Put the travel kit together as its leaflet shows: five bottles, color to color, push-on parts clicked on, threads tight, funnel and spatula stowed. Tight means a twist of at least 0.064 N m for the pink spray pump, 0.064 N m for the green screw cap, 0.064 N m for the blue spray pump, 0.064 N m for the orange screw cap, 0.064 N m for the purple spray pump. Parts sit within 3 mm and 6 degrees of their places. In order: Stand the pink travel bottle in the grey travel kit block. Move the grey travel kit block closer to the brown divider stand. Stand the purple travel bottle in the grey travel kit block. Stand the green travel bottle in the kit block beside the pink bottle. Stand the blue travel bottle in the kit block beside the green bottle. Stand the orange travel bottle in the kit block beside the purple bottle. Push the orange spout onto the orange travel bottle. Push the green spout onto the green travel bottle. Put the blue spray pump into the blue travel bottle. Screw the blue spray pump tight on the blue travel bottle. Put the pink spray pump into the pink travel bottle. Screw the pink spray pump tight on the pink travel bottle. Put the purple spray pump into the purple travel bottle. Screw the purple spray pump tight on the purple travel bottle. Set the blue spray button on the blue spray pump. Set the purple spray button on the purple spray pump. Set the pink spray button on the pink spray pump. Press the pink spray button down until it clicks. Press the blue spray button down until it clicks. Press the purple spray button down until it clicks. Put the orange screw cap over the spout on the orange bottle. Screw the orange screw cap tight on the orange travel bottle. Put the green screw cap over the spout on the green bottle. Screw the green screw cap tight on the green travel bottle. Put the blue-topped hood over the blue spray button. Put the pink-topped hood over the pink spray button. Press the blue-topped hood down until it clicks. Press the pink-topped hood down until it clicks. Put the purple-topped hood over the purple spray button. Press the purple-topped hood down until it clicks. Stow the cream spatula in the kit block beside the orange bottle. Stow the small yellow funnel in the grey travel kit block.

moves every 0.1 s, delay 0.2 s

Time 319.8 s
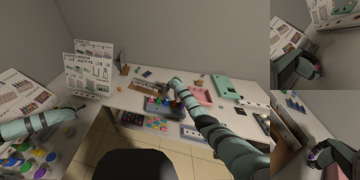C549 R577648380500600500528500596025t513521605i520559606m506558606e586600285 L399648319500600500585500447027t513480605i520441605m505440605e376572254 E500545

Rt500505500i500494500m500494500 Lt500496500i500505500m500504500
Rt499505500i500494500m500494500 Lt500496500i500505500m500504500
Rt499505500i500494500m500494500 Lt500495500i500506500m500504500
Rt500501500i500494500m500498500 Lt500495500i500506500m500504500
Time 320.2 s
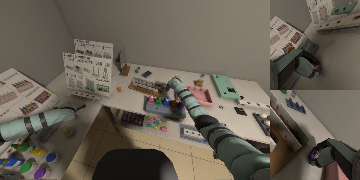C549 R577648380500600500528500596011t513527605i520551606m506551606e586600285 L399648319500600500585500447015t513475605i520448605m505446605e376572254 E500545

Rt501505498i499498499m499498498 Lt500495500i500506500m500504500
R501499499t501509496i499497498m499496497 Lt499500500i499506500m500499500
Rt501509497i499499498m499497498 Lt500496498i499502499m500501499
Rt501506498m500498499 Lt500492497i499503498m500503498
